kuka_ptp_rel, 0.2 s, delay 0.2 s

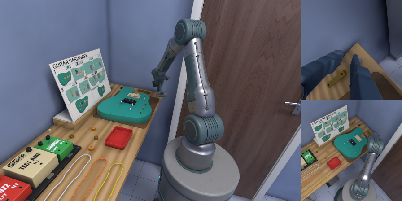R joints 49 27 117 -102 22 15, 375 -531 58, 12 -70 -71, -47 59 -66, 22. Torso joints 99. Base. Camera 85 601 575, 26 -84 -47, -94 -34 9

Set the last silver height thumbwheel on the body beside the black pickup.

PTP_REL {A1 -0.41, A2 1.49, A3 2.81, A4 -10.28, A5 8.17, A6 -6.09}
